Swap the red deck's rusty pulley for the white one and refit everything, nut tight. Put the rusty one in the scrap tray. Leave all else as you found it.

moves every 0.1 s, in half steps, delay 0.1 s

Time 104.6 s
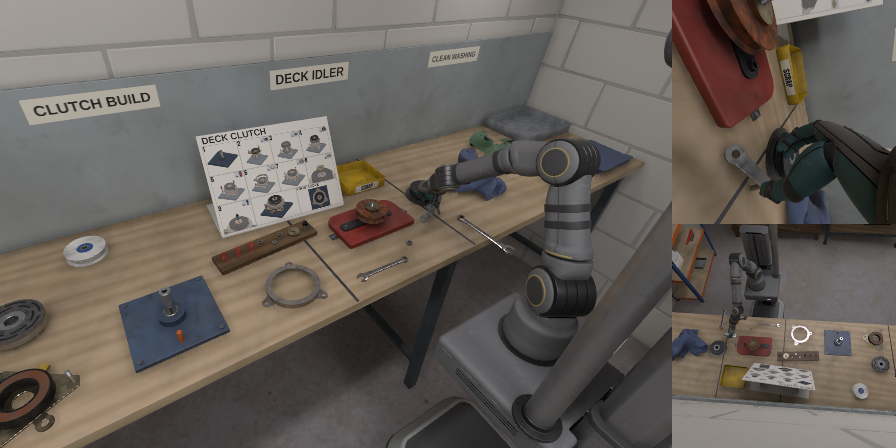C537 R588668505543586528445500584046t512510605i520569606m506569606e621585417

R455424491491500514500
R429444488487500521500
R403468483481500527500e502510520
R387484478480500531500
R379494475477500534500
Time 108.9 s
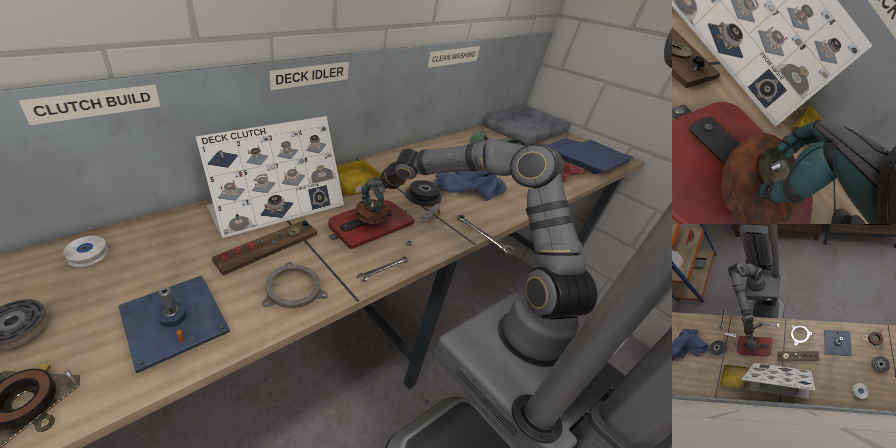C537 R540668495500600500446500584043t512511605i520567606m505566605e614594429

R501460501t501507499i500496500m500496500
R500470500t500505499i500496500m500496500
Rt500500501m500499501
Rt499502501i500495500m500496501
Rm500496500
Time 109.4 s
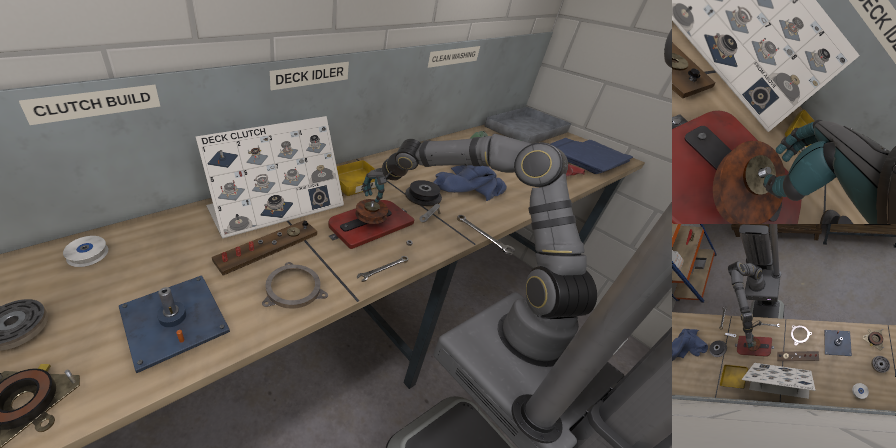C537 R540660495500600500446500584030t513520604i520562605m505561605e615593427

Rt500504500i500495500m500495500
Rt500505500i500495500m500495500
Rt500505500i500495500m500495500
Rt500504500i500495500m500495500
Rt500505500i500495500m500495500
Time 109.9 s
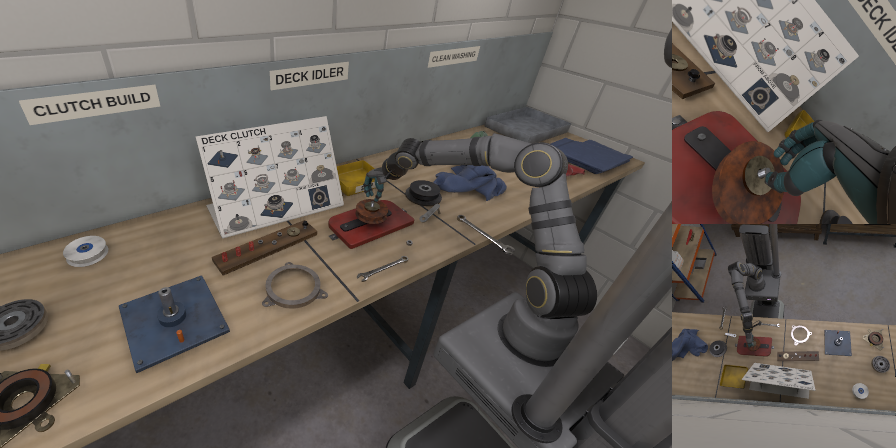C537 R539660495500600500446500584018t513524605i520555605m505555605e615593427

Rt500505500i500495500m500495500
Rt500505500i500495500m500495500
Rt500505500i500495500m500495500
Rt500505500i500495500m500495500
Rt500499500i500501500m500503500
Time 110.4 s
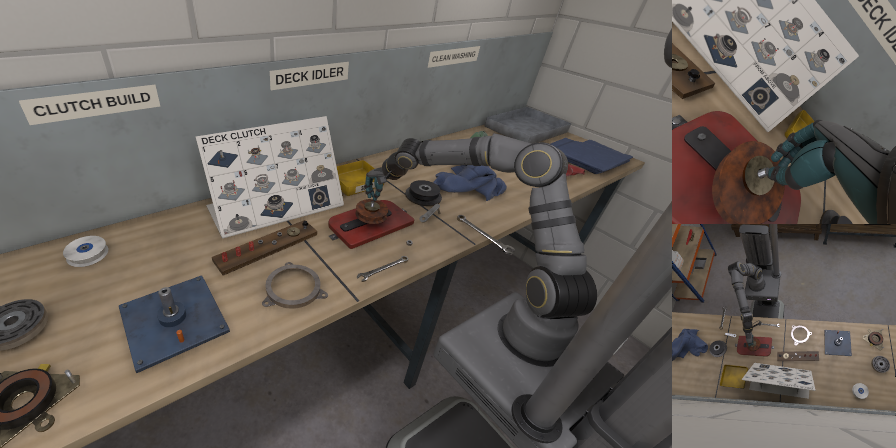C537 R539660495500600500446500584004t513531605i520548606m505547605e615593427

R501502499t500491500i500509500m500510500
R501506499t500485500i500515500m500516500
R501512499t500482500i500518500m500517500
R500514500t500481500i500518500m500518500
R500518500t500485500i500514500m500514500
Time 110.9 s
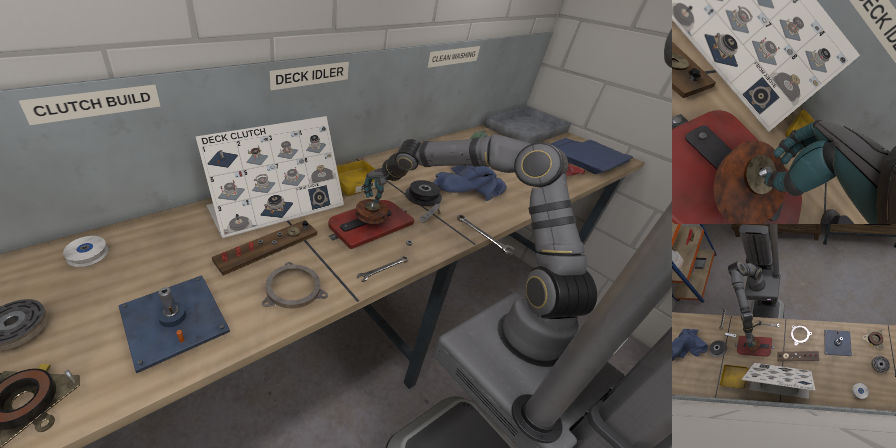C537 R540661495500600500446500584027t513520605i520559606m505560606e615593427

R500518500
R501518501
R501518501
R501518501
R500518500
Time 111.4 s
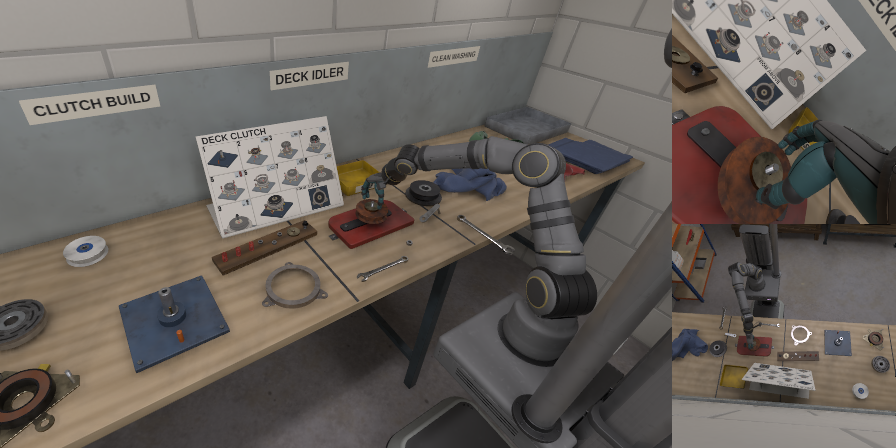C537 R540665495500600500446500584056t513505605i520573606m506574606e614593428

R500516500
R500512500
R501510501
hold
R501504501
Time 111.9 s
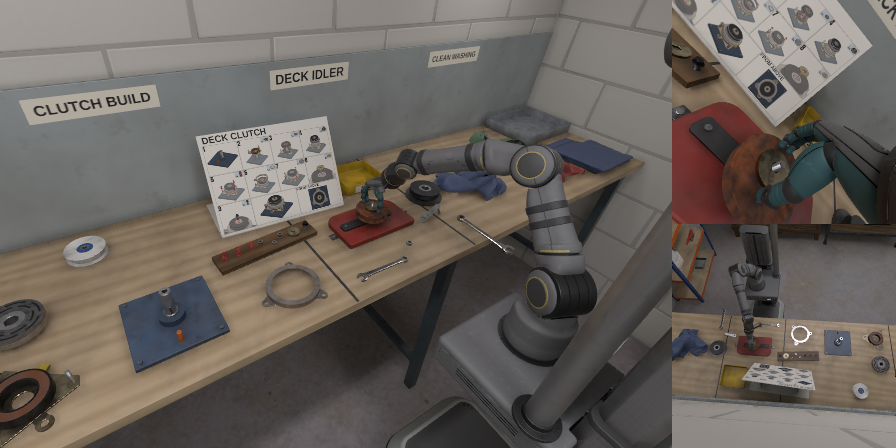C537 R540668495500600500446500584056t513505605i520573606m506574606e614594429

hold
R500502500
hold
Rt500503500i500499500m500498500
R500500500500498500500t500510500i500495500m500494499
Rt501517499i499492500m500491499
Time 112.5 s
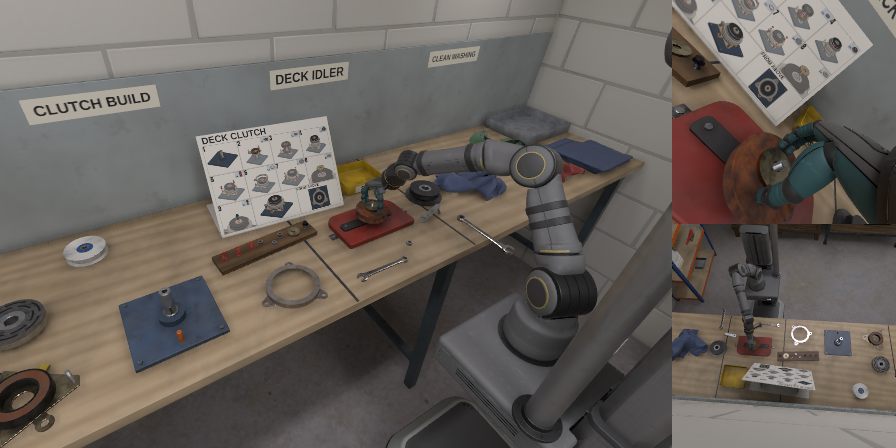C537 R540668495500600500446500584055t513505605i520573606m505573605e613594429

Rt500497500i500502500m500502500
Rt500493499
Rt500491499i500506499m500507500
R501500501t500496499i500501499m500499500
Rt500505500i500496500m500495500
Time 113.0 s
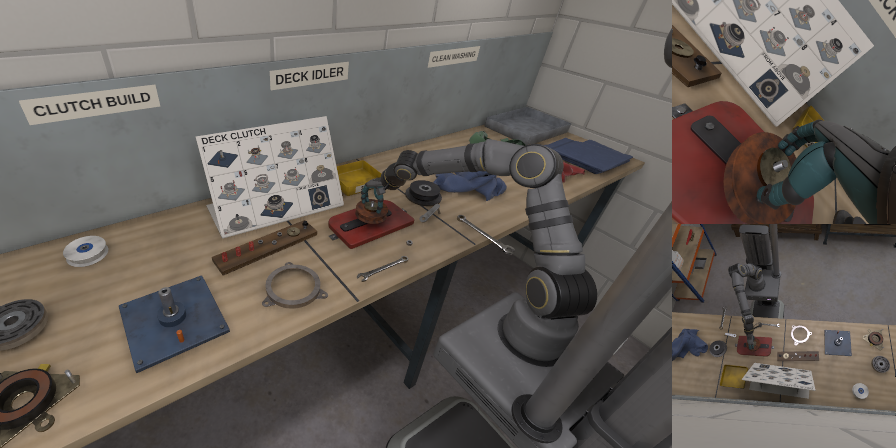C537 R539668495500600500445500583055t513505604i520573606m506573605e614594429

Ri500494500m500495500
Rt500507500i500494500m500495500
Rt500505500i500495500m500495500
Rt499500500i500495500m500495500
Rt500499500i500501500m500495500
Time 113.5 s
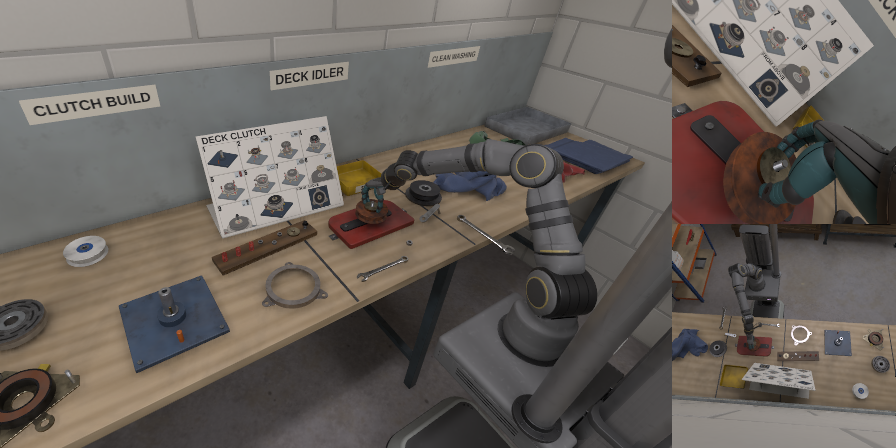C537 R540668495500600500445500583046t513509604i520567605m505568605e614594429

Rt500503500i500499500m500499500
Rt501509500i500498500m500499500
Rt501512499i500496500m500498499
Rt501510499
Rt500510499i499494499m500496499
hold
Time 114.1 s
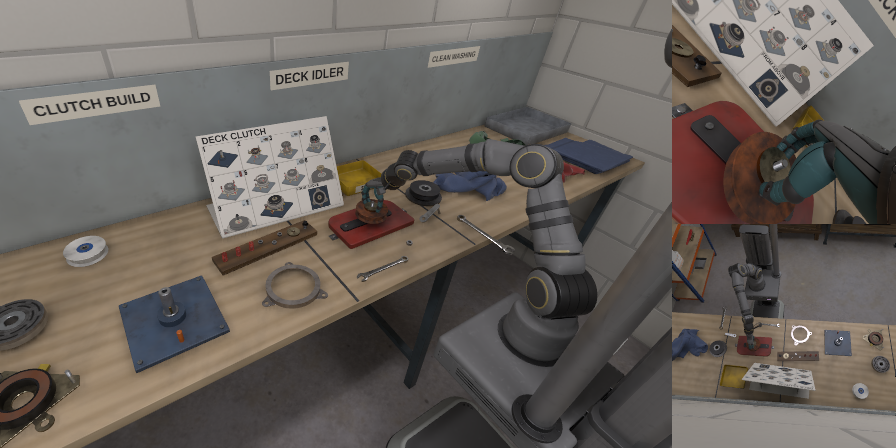C537 R540668495500600500445500583042t513511605i520566605m505566605e614594429

hold
Rt501509499
R500498500
R500496500
R500494500
R501490501
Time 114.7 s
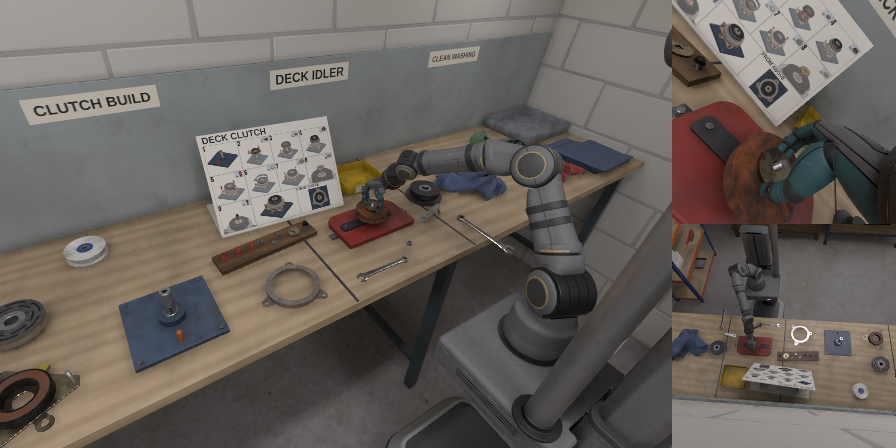C537 R540668495500600500445500583042t513511604i520566605m505565605e614594429

R501488501
R501484501
R500482500
R500478500
R500476500
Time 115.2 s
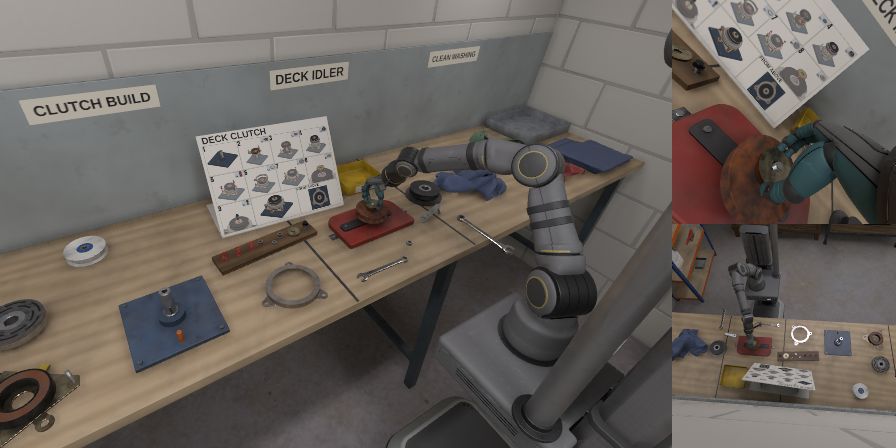C537 R540666495500600500445500583042t513511604i520566605m505565605e614593428

R501470501
R501466501
R500474500
hold
hold
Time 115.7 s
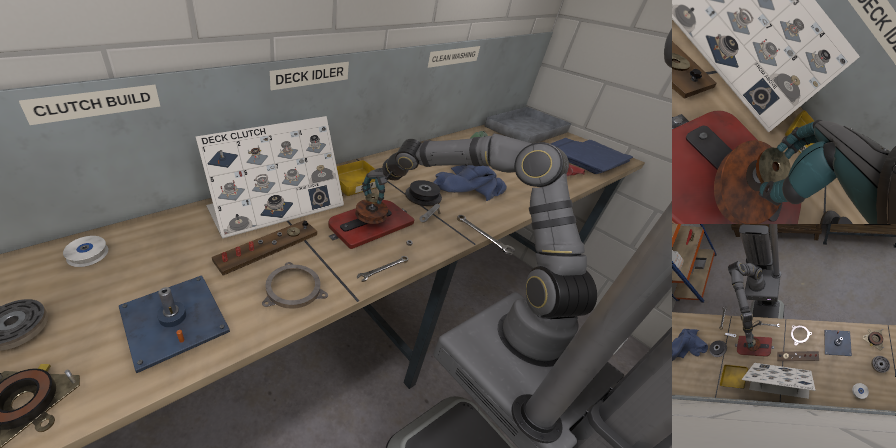C537 R540660495500600500445500583042t513511604i520566605m505565605e615592427

R501498501
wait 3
R520498489
R541496477
R570494460
R589492448
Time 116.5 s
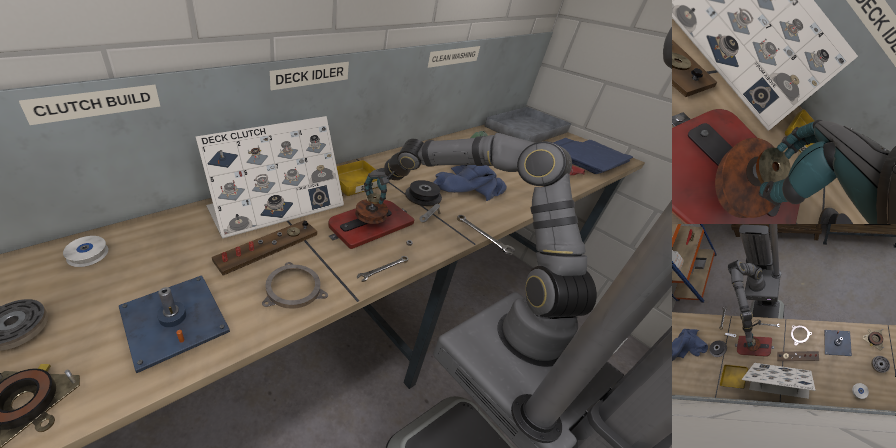C537 R542660494500600500445500583042t513511604i520566605m505565605e617590425

R601494441
R606496440
R599508444
R589520451499502499500e522474425
R571538459
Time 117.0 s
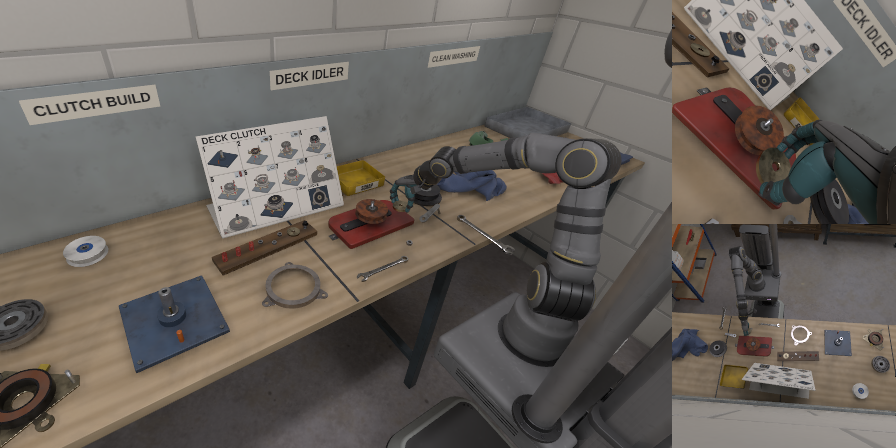C537 R561659482499600501445499583042t513511604i520566605m506565605e626580408

R556550468
R540560478
R527566485
R516562490
R509554494
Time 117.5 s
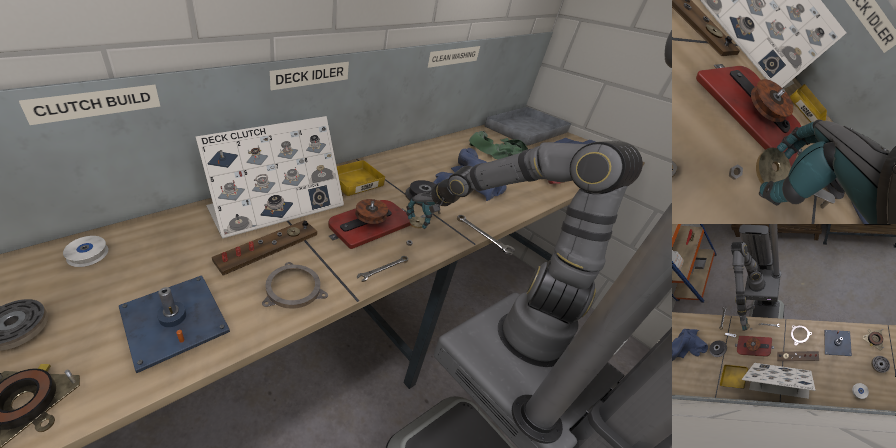C537 R573669476500600500446500584042t513511604i520566605m506565605e628579402

R504534499
hold
hold
hold
R500500500
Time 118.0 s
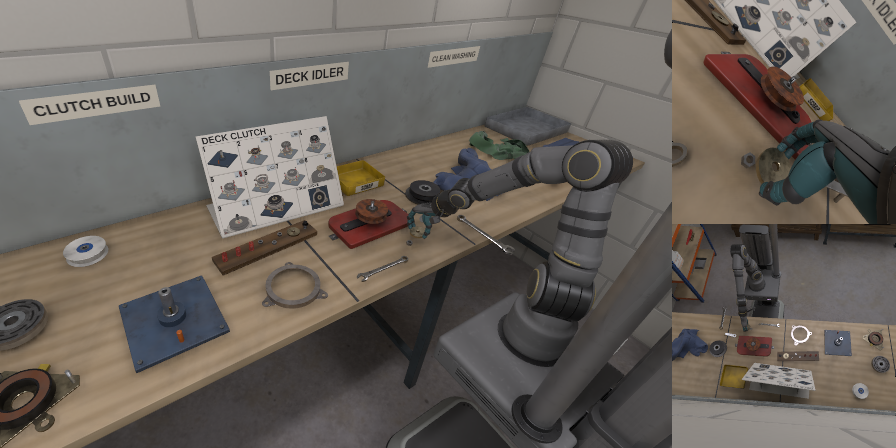C537 R574676475500600500446500584042t513511604i520566605m506565605e626579406

hold
hold
hold
R486508494
R473514487
R466522482
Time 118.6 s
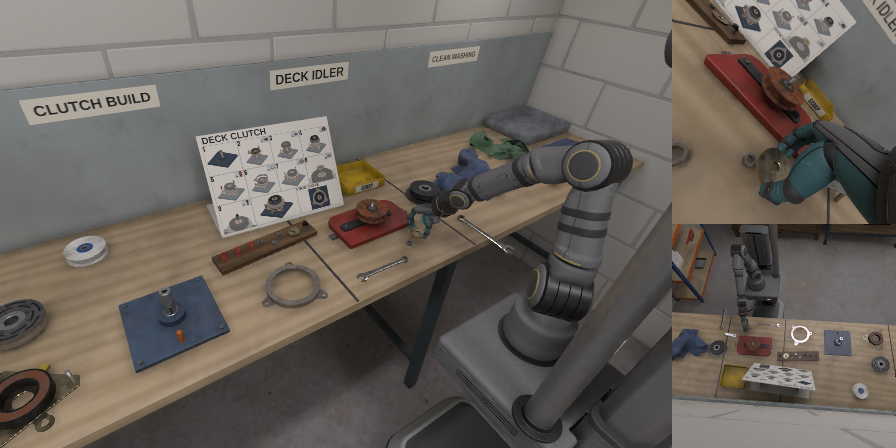C537 R574676475500600500446500584042t513511604i520566605m506565605e626579406

R473522484
R483524491
R493522496
R497518500
hold
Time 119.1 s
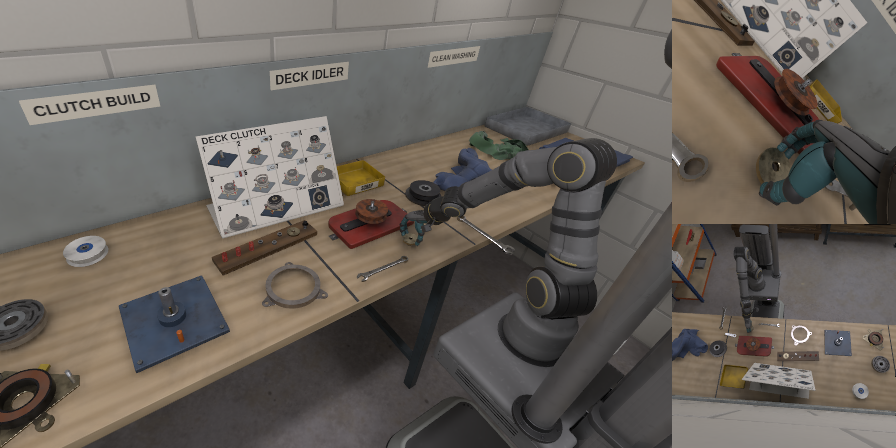C537 R569681472500600500446500584042t513511604i520566605m506565605e619580406

R500502500
hold
hold
hold
hold
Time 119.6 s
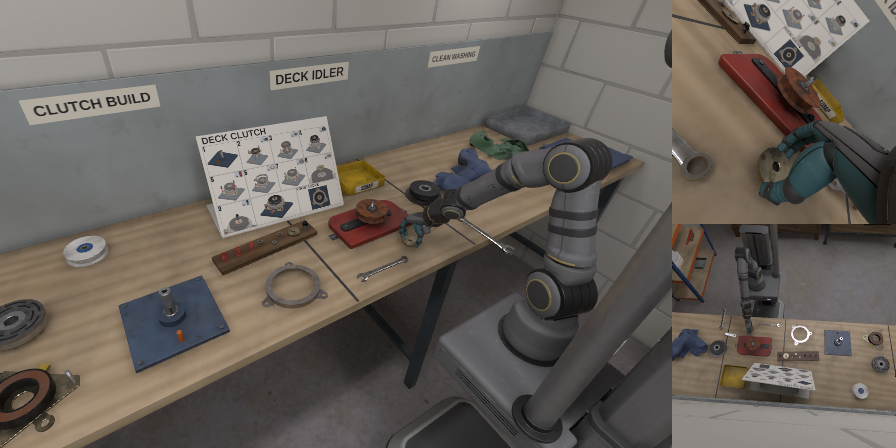C537 R568682472500600500446500584043t513511605i520566605m506566605e617580406

Rt501505500i500498500m500498500
Rt500501500i500499500m500499500
Rt500499500i500501500m500501500
Rt500498500i500502500m500502500
Rt500498500i500503500m500503500
Rt500497500i500503500m500503500
Rt500494500i500507500m500507500
Rt500495500
Rt500497500m500505500
hold
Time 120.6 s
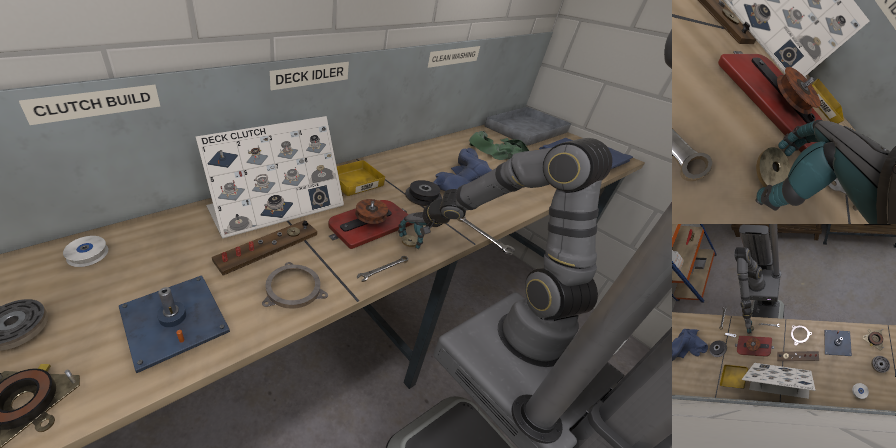C537 R568682472500600500446500584054t513505605i520572605m506572605e617580406

hold
hold
R501476501
R501450501
R503418503
R501402501
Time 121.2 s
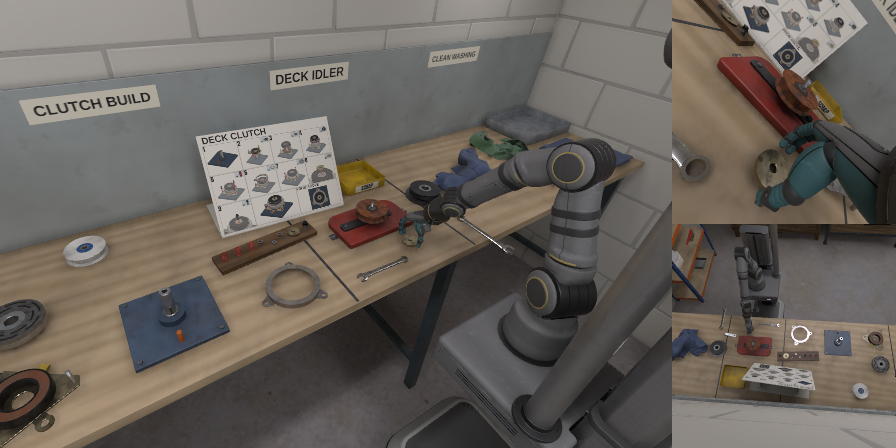C537 R568681472500600500446500584059t512504605i520575605m506575605e620580405

R500408500
R499426499
R497454500
hold
R499492501
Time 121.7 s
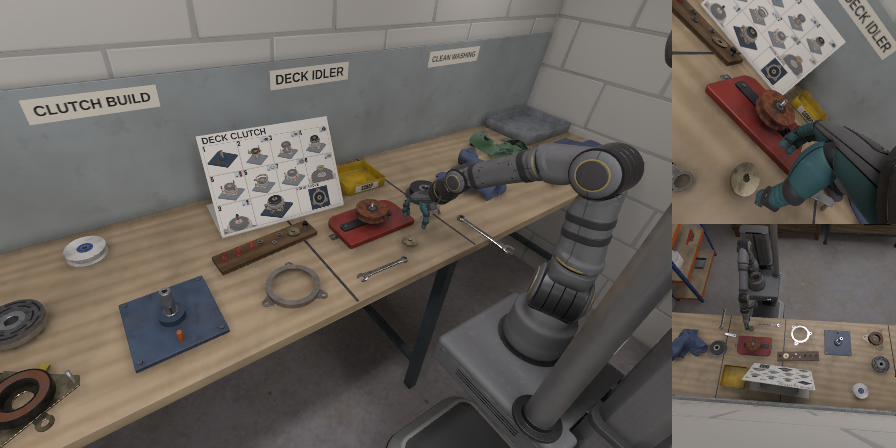C537 R569663472500600500446500584059t512504605i520575605m506575605e622577394

hold
hold
hold
Rt500499500i500502500
Rt500492499i500510498m500505499
Rt499480496i499523493m499517496
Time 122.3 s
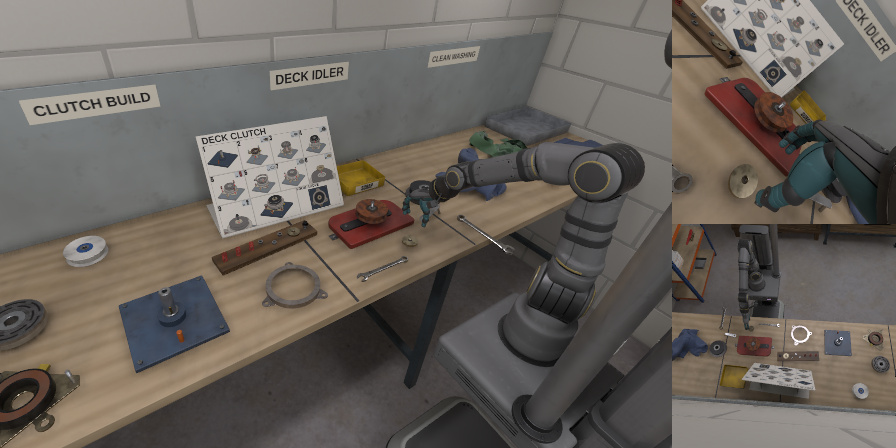C537 R568662472500600500446500584060t512503605i520576605m506575605e622577394

Rt500471489i498529488m498528490
Rt499474486i498525486m498528488
Rm499517491
Rt501493493m499510493
Rt501497497m500505497
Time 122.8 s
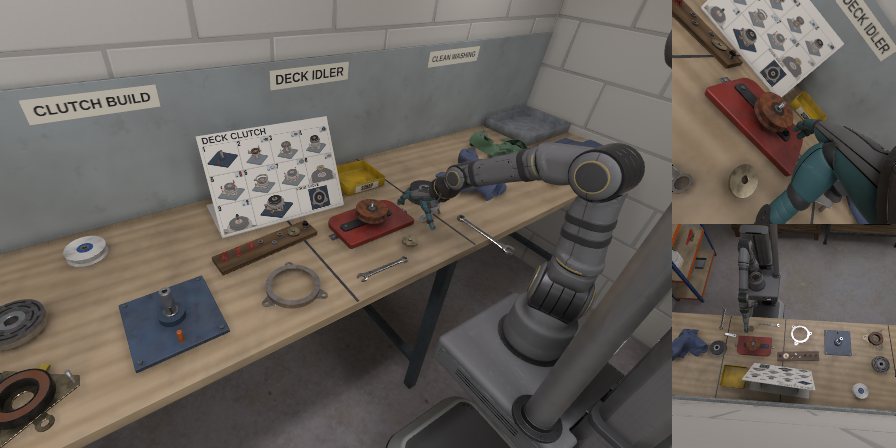C537 R568662472500600500446500584081t511470591i518609590m504607593e622577394

hold
hold
R497496503
R491490508500500506500
R481482515500500508500
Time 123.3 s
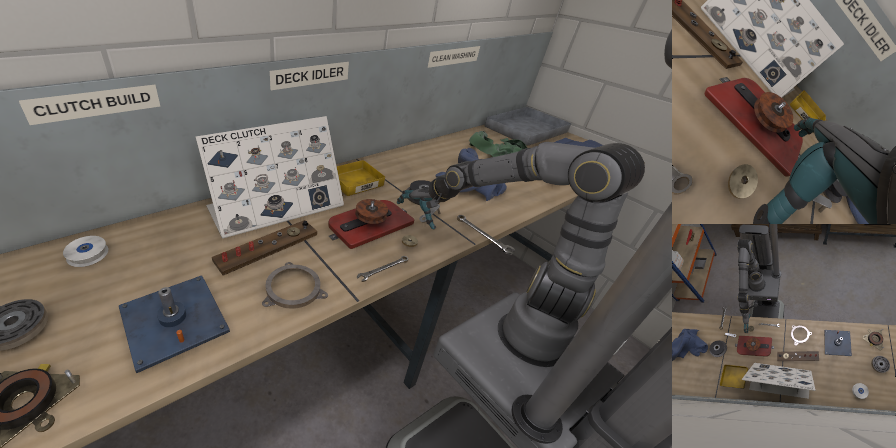C537 R568661472500600500446500584081t512469589i518610589m504611591e622577394

R473474524498500513500e508502523
R466470531497500514500e505504531
R461472538496500513500e501508538
R460478542496502513500e496510545
R457486545494502511500e489514552
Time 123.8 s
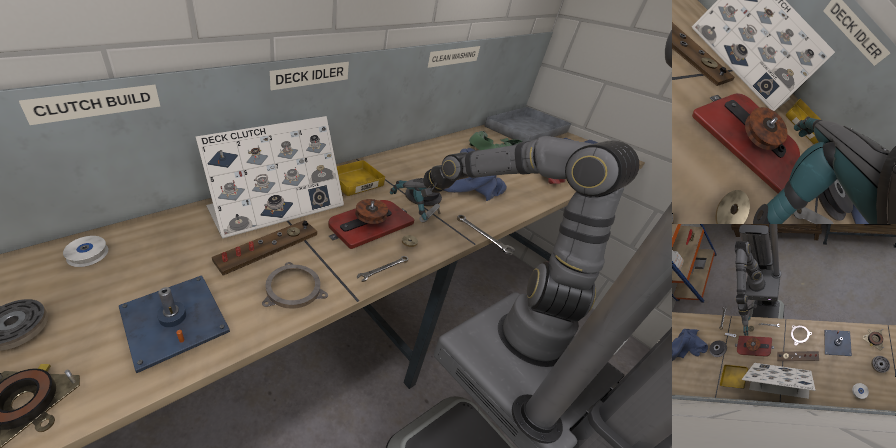C537 R562656477491600498446497584081t513469589i518610589m504611591e623578398

R454496547494502508500e479516553
R451506547493502504500e465520553
R450514546496502499500e454524547
R451518542497502494500e444524540
R451520536502500490500e439526532
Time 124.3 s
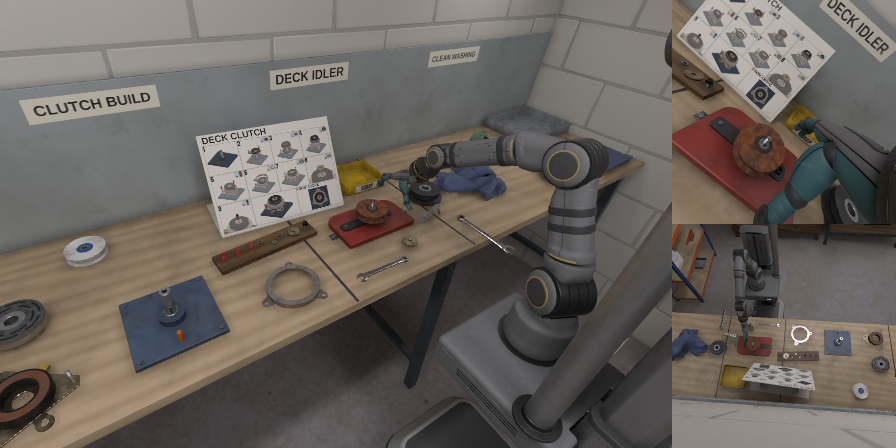C537 R552656486488599494447499585081t513469589i518610589m504611591e619581409

R451520530504498487500e437524522
R453516526507498487500e438524513
R457510519509496486500e442520506
R463506514509496489500e452518499
R470502509509498492500e460514497
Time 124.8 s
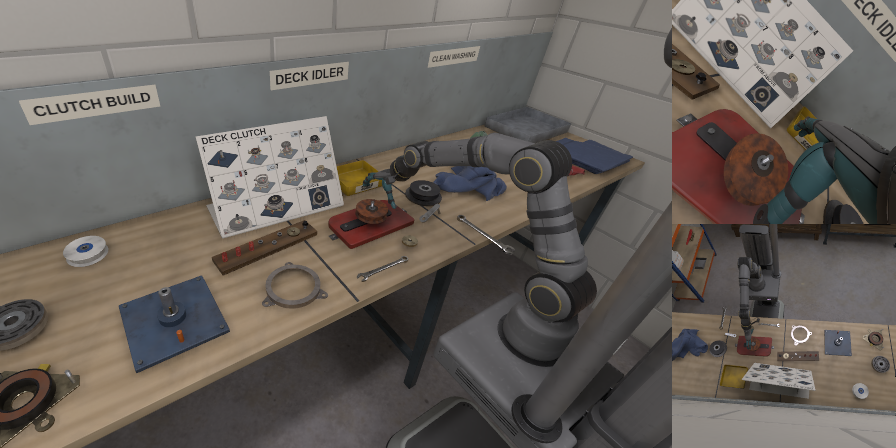C537 R543660492495600496446501584081t513469589i518610589m504611591e606586414

R480500505506498494500
R490498504
hold
hold
hold
R501522501
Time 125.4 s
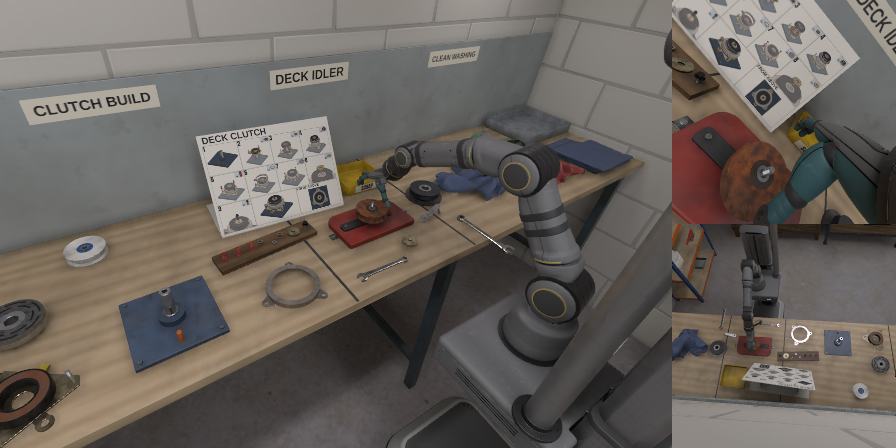C537 R539660493500600500445500583081t513469589i518610589m504611591e601588414

R501546501
R501566501
R501568501
R504558499
R504544496
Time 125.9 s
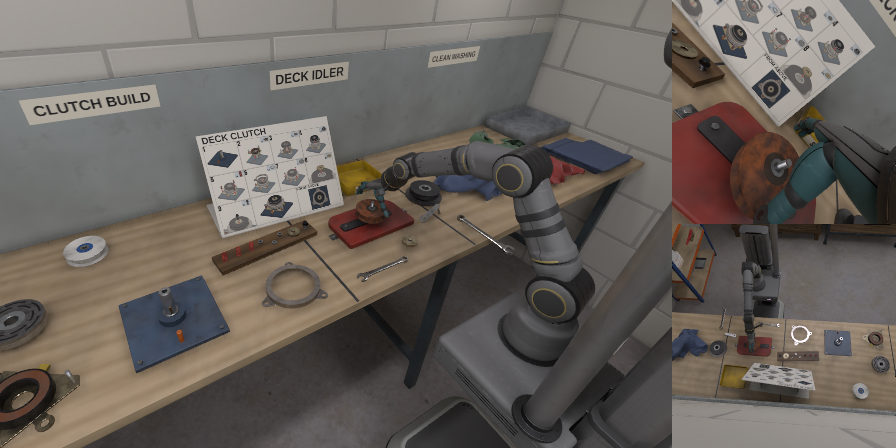C537 R539670493500600500445500583081t513469589i518610589m504611591e599590416

R504526496
hold
R501504501
hold
hold
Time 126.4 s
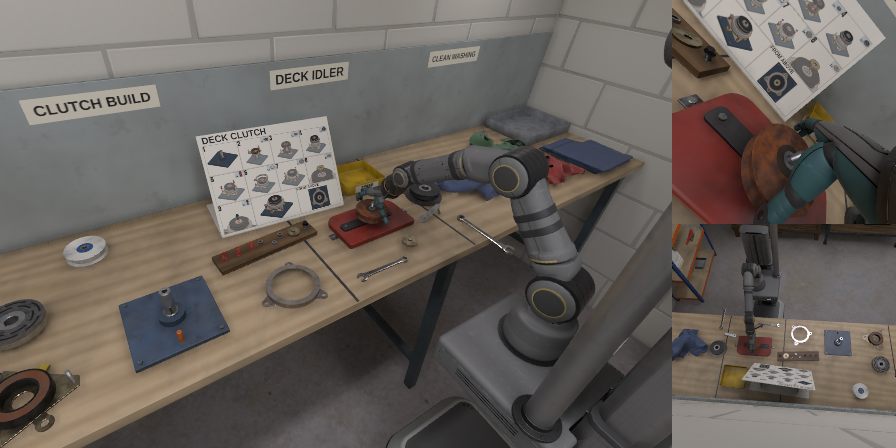C537 R540675493500600500445500583081t513469589i518610589m504611591e598591417

hold
Rt500505504i500495505m500494505
hold
Rm500494504
Ri500494504m500494504
Rt500501501i500494504m500494504
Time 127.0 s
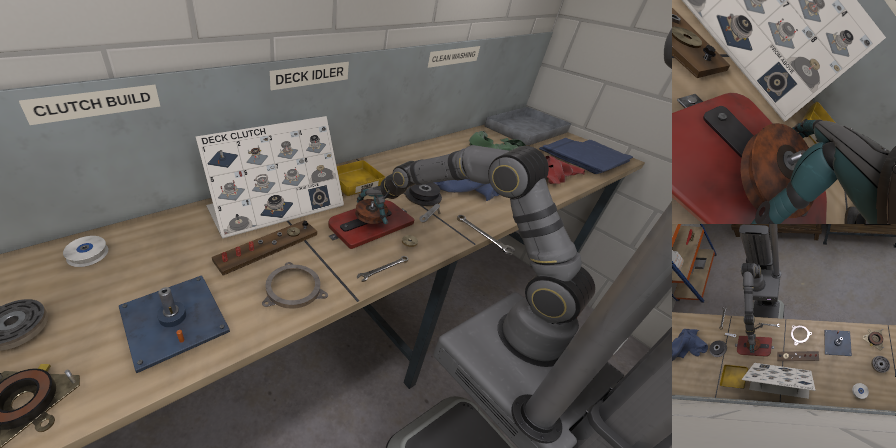C537 R540675493500600500445500583081t513473593i518605594m504605596e598591417

Rt500502501i500494504
Rt500503502i500501500m500495503
Rt500503502i500501499m500495503
R501500499m500495503
Rt500503502m500495503
